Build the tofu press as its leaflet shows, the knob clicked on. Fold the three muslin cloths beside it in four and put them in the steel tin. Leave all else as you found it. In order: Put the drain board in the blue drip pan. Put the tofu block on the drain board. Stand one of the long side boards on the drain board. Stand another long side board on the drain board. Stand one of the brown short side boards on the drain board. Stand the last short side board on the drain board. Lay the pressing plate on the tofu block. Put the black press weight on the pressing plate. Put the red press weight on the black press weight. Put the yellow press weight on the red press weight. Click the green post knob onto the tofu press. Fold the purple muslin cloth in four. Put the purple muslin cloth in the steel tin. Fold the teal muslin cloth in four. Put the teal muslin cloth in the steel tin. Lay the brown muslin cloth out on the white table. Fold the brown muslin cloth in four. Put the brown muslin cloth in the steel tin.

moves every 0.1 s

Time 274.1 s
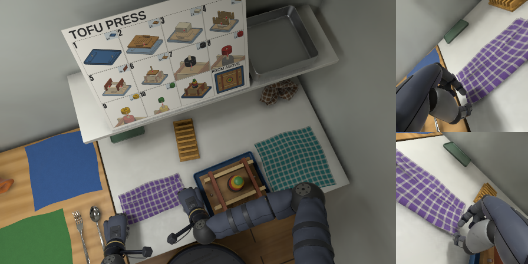C573 R492785269495599510458489590004t516532623i516559624m506543573r490540565l479539559e579714265 L439785248498599510521511403008t515472624i516441624m506457573r490460565l479461559e387707173

R501505500t499498501i499504501m500500501r500500501l500500501 L501505500501500500500t501489498i501507498m500500497r500500498l500500498
R500505500 L500505500t500498500i500497500m500500501r500500501l500500501
R500505499m500500501 L500505500r500500501
R500505499 L500505499m500500502
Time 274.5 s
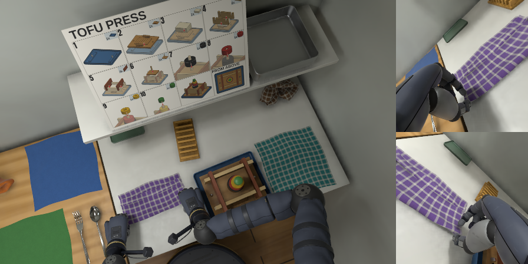C573 R492788269495599510458489590007t515530624i516562625m506544574r490540566l479539559e579715264 L440787248498599511521511403004t515467624i516440624m507457574r490460566l479461559e388709173

R500505499 L500505499i499497501
R500505500 L500505500
R500505500 L500505500
R500505500 L501505500
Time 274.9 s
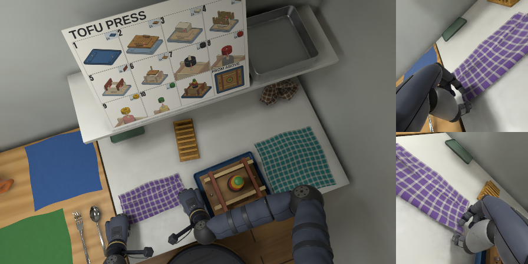C573 R492790269495599510458489590008t515530624i515563625m506544574r490540566l479539559e578717264 L439790248498599511521511403008t515469624i515437625m506457574r490460566l479461560e388710173

R500504500 L501505500
R500503500 L500504500
R501503500 L500503499
hold
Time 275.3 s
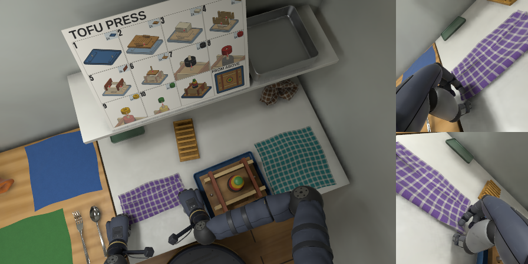C573 R492791269495599510458489590007t515531624i515563625m506544574r490540566l479539559e578717263 L440791248498599511521512403007t515469624i515437625m506457574r490460566l479461560e389711173

Lt500501501
R500503501 Lt500502501
Rt501499501
Rt501502501i500498501 Lt500501501i500501500
Rt501503499i500497499m500500499 Lt501496499i501505499l500500499
Rt501509498i501491498m500500497r500500498l500501498 Lt501492498i502509498m500500497r500500497l501500497
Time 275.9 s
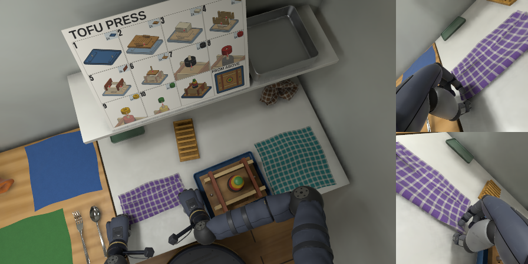C573 R492791269495599510458489590006t515532624i516561626m506544574r490540566l479539559e578717263 L440791248498599511521512403005t515468624i515438625m506457574r490460566l479461560e389711173

Rt501501500i500499500m500500501r499500500l501500500 L499503501t501488496i502512496
Rt500499501i500502501m500500501r500500501l500500501 Lt501492498i501508498m500500497r500500497l501499497
Rt499495502r500500501 Lt500499500i499500500m500500497r500500497l501500497
Rt500499501i500497500 Lt500499500i500501500m500500497r500500497
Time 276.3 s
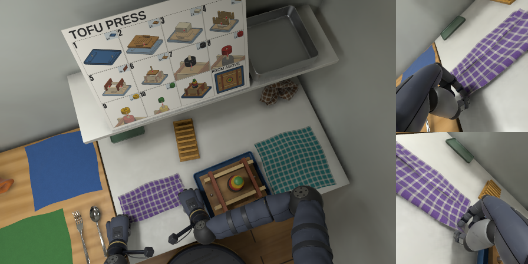C573 R492791269495599510458489590000t515536623i516560625m506543574r490540566l479539560e578717263 L440791248498599511521511403000t516460622i517446623m506456571r490460563l479461557e389711173

Rt500502501 Lt500494498i501506498m500500497r500500497l500500498
Ri500495500 Lm500500497r500500497l500500498
Rt500503500i501496500 Lt501493498i501507498m500500497l500500498
Rt500504500i501496500 Lm500500497r500499498l500499498
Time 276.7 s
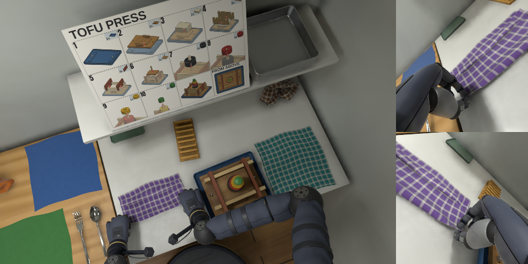C573 R492791269495599510458489590000t515538624i516555626m506544574r490540566l478539560e578717263 L440791248498599511521512403000t516460622i517446624m507456567r491460559l479461553e389711173

Rt500504500i501495500 Lm500500497
Rt500504500i500495499 Li501507497r499499499l500499499
Rt500506500i501494499 Lt500492497i501508497m500499498r499499499l500499499
Rt500507499i501493498
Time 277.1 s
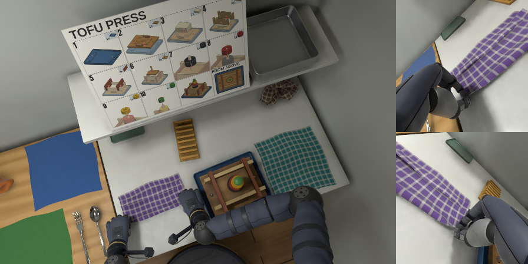C573 R492791269495599510458489590000t515539625i516554626m506544574r490540566l478539560e578717263 L440791248498599511521512403000t516460623i517446624m507456564r490459557l479459552e389711173

Rt501506498i501494498l500500499 Lr500499499l500499499
Rt501511496i502487496m500500498r500501498l501500498 Lr500499499
Rt502516494i503483494m500500497r500500497l501500497
Rm500500497r500500497 Lr500499499
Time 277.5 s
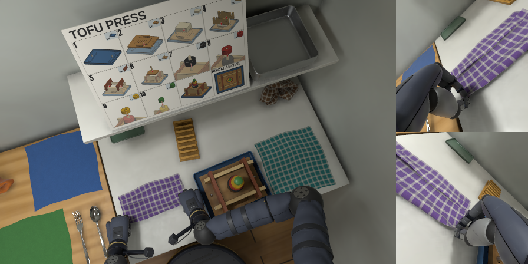C573 R492791269495599510458489590000t515540625i517553626m506544573r490540565l479539559e578717263 L440791248498599511521512403000t516460623i517446624m507455563r490458556l478458551e389711173

Rm500500497r500500497l501500497
Rm500500497r500500497
Rm500500497r500500497l501500498
Rm500500497r500500497l500500498
Ri499485494m500500497l500500498
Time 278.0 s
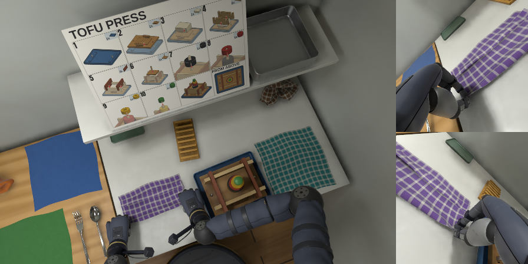C573 R492791269495599510458489590000t516540625i520551626m506544568r490540561l479539555e578717263 L440791248498599511521512403000t516460623i517446624m507455563r490457556l478458551e389711173

Rm500500497r500501497l500500498
Rm500500497l500501498
Rm500500497
Rm500501498r499501499
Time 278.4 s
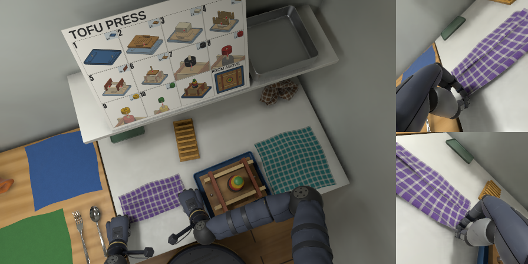C573 R492791269495599510458489590000t513540625i517552626m506544564r490541557l479540552e578717263 L440791248498599511521512403000t516460623i517446624m507455563r490457556l478458551e389711173

R501502501l500501499 L500499501
R501499502499500499500m500501499r499501499 L500497501499500500500
R500496502r500501499l500501499 L499494502498500500500
R499492503499500499500 L499492503498500500500
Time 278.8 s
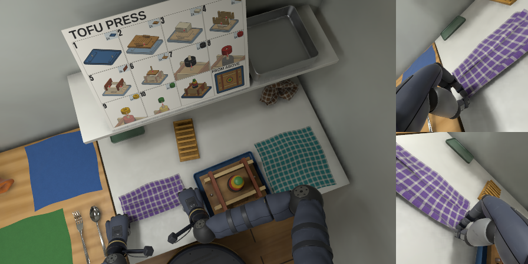C573 R492790269496599509458490590000t513540625i517552626m506545563r490542556l478541551e578717264 L439790248498599510521510403000t516460623i517446624m507455563r490457556l478458551e389710173

R499489503498500499500r500501499e498491506 L499490504498500500500e497491506
R498487504498500499500 L499488505498500499500e497490507
R497487507498500499500 L499487506498500499500e497490506
R497486509498500499500r500501500 L498486507498499500500
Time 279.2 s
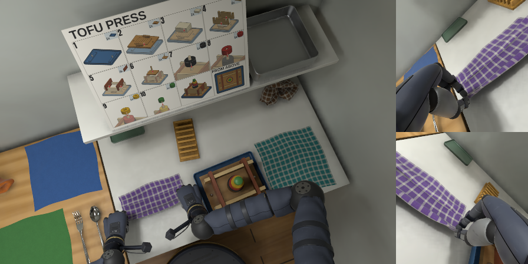C573 R491784272497600506458493590000t513540625i517552626m506545562r490543556l478542551e578713266 L439784251499600507521507402000t516460623i517446624m507455563r490457556l478458551e387706175

R496485510498499499500 L497485509498499500500
R496485510498499499500 L498485510498499499500
R496484511498499499500 L497484510498499499500
R495484511498499499500 L497484510498499500500
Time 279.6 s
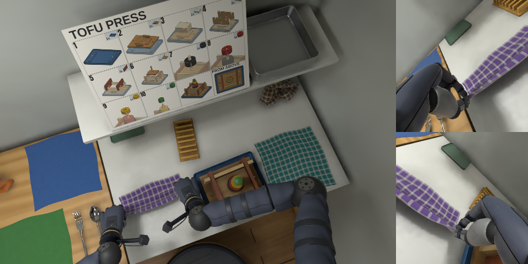C573 R489778276499600503456496590000t513540625i517551626m506545562r490543556l478542551e578708268 L438778255500600504523504403000t516460623i517446624m507455563r490457556l478458551e386702178

R495484511498499499500 L496484510498499500500
R496485510498499499500e498488506 L497484510498499500500
R496484510499499500500t503516494e499487506 L497484509498499500500
R496484509499498500500e499488505 L497484508
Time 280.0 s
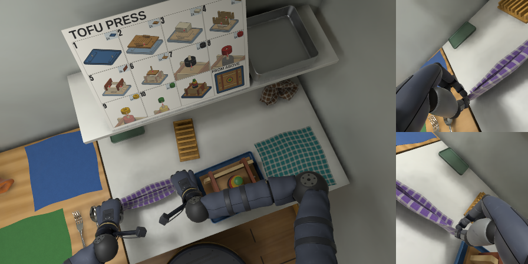C573 R488771281499600501455499589000t513540625i517551626m506545562r490543556l478542551e577703271 L436771259499600501524501403000t516460623i517446624m507455563r490457556l478458551e386698181

R496484509499498500500e500488505 L497484506499499500500
R497483509499498499500 L498483505
R497484507499497499500 L498483504499499499500
R497485506500497500500 L498484502500498500500
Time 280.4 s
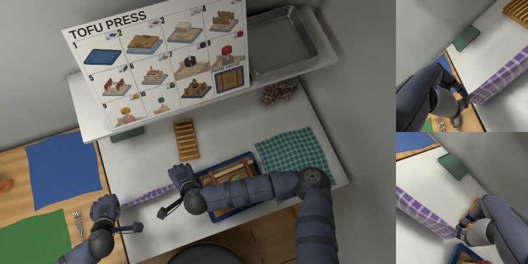C573 R486764284500600500451500587000t513540625i517551626m506545562r490543556l478542551e577698273 L435764261500600500526500403000t516460623i517446624m507455563r490457556l478458551e385695182

R497486505500497501500 L499486501500498500500e498491502
R498487504500497500500 L499488501
R498489503 L499490502
R498491503500499500500 L500491501
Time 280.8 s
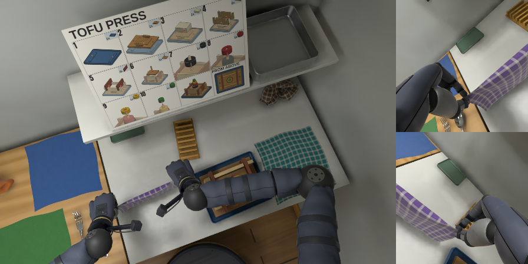C573 R485759286500600500448500586000t513540625i517551626m506545562r490543556l478542551e577695274 L435759261500600500527500404000t516460623i517446624m507455563r490457556l478458551e384692182

R499494502500499500500 L500493501500499500500
R499495502500499500500 L500495501
L500497500
L500498500
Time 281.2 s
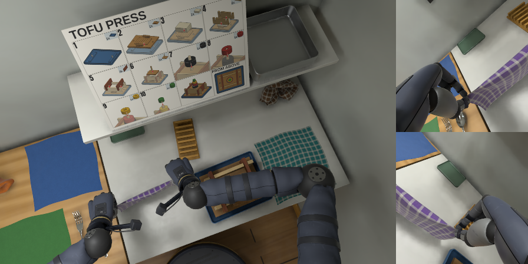C573 R485757287500600500447500585000t513540625i517551626m506545562r490543556l478542551e578694274 L435757261500600500528500404000t516460623i517446624m507455563r490457556l478458551e384691183

hold
hold
hold
hold
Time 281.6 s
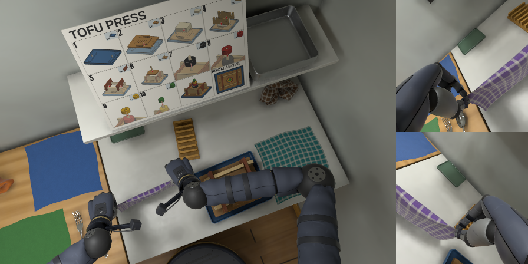C573 R485757287500600500447500585000t513540625i517551626m506545562r490543556l478542551e578694274 L435757262500600500528500404000t516460623i517446624m507455563r490457556l478458551e384691183

hold
hold
R500499500
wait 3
R498500501500499500500 L499500498500499500500
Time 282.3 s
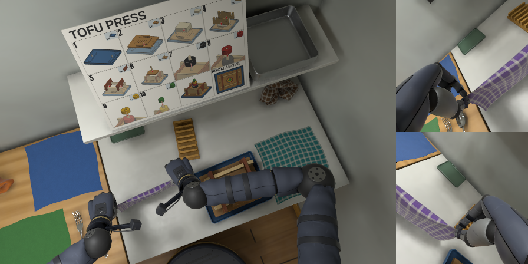C573 R485757287500600500447500585000t513540625i517551626m506545562r490543556l478542551e578694274 L435757262500600500528500404000t516460623i517446624m507455563r490457556l478458551e384691183

R496500502500498500500 L498500496
R493500503500497500500 L498500495500498500500
R491500504500496500500 L498501494500497500500
R489501506500495500500 L497501492500496500500
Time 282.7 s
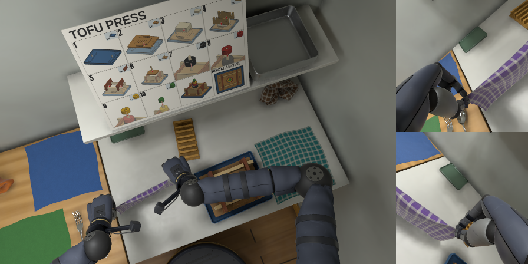C573 R482757288500600500444500583000t513540625i517551626m506545562r490543556l478542551e576694275 L434757260500600500531500405000t516460623i517446624m507455563r490457556l478458551e384691181

R488501507500495500500 L497501491500495500500
R486501507500494500500 L497501490500494500500
R483501507500493501500 L497501489500494500500
R480501507500492501500e484495503 L497501488500494500500
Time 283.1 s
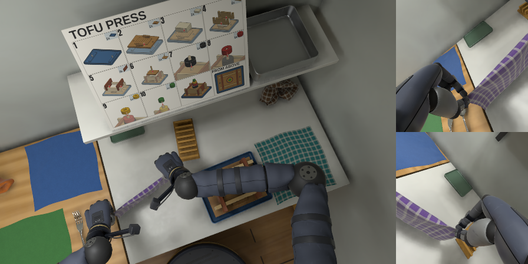C573 R476758291500600500436500577000t513540625i517551626m506545562r490543556l478542551e571694275 L433757255500600500538500408000t515460623i517446624m507455563r490457556l478458551e383692179

R478501507500492500500 L496501487500493500500
R477500508501492500500 L497501487500493500500
R477501507500492500500 L498501488500493500500
R476501507500491501500 L499501489500493500500
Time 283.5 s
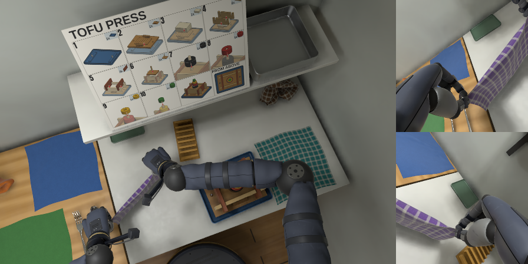C573 R466758294500600500427501569000t513540625i517551625m506545562r490543556l478542551e563692276 L431758250500600501548500412000t515460623i517446624m507455563r490457556l478458551e382693176

R476501506500491501500 L499501490499492500500
R475501505501492500500 L500501490499492500500e501501502
R475501505501492500500 L501502491500493500500e501501502
R476501503500492500500 L501502492500494501500
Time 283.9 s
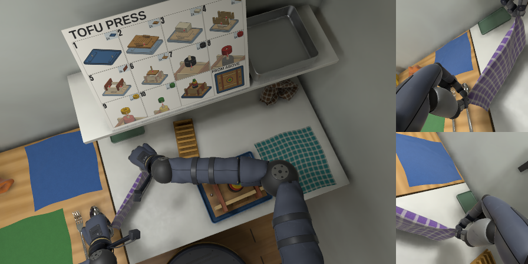C573 R455759297500600500419500559000t513540625i517551625m506545562r490543556l478542551e553692276 L431758246500600500557500418000t515460623i517446624m507455563r490457556l478458551e383694176

R480501502500493501500 L501502493500494501500
R486502501500495501500 L503503495500495500500
R493505500500496500500 L506504496500496500500
R499506499 L508506496500497500500
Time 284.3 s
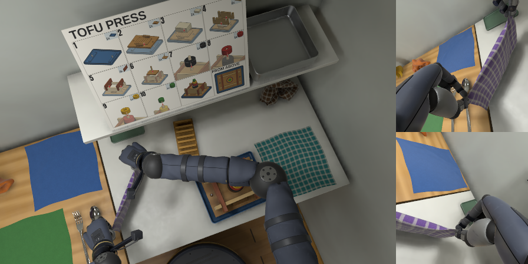C573 R448760297500600500415500552000t513540625i517551625m506545562r490543556l478542551e547693275 L432760244500600500563500422000t515460623i517446624m507455563r490457556l478458551e384696177

R505508498501499501500 L509507496500498500500
R509509497 L510508496
R511509497 L512510496500499501500
R512509497500501501500 L512510497
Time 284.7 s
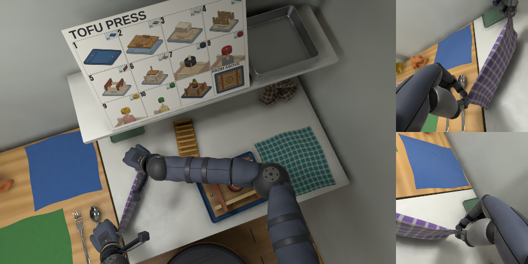C573 R451763296499600501414499551000t513540625i517551625m506545562r490543556l478542551e550695275 L436763242500600500565500424000t515460623i517446624m507455563r490457556l478458551e386700180

R512510497e510503501 L512510497500499500500
R512510497500501500500 L512510497501499500500
R512510497500501500500 L512510496
R512510496500501500500 L512510496
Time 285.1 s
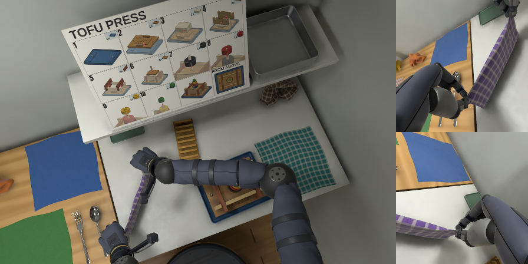C573 R456768295499600501415498552000t513540625i517551625m506545562r490543556l478542551e555697275 L442768240499600501566502425000t515460623i517446624m507455563r490457556l478458551e389705182

R512510496 L512510496500499500500e509507509
R512510497500501500500 L512510497
R512510497 L512510497501499501500
R512510496500501501500 L512510496
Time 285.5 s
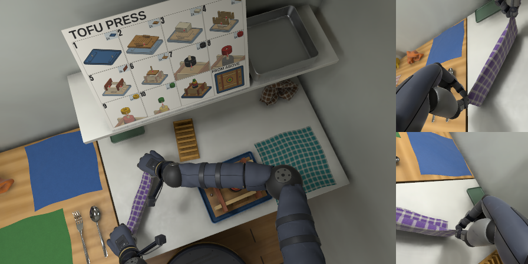C573 R462772293498600501415498553000t513540625i517551625m506545562r490543556l478542551e560699274 L447772239499600502567502426000t515460623i517446624m507455563r490457556l478458551e393708186

R512510496 L512509497500499500500
R512510497501501500500 L512510497500499500500
R512510497501501500500 L512510497
R512509497 L512510497501499501500
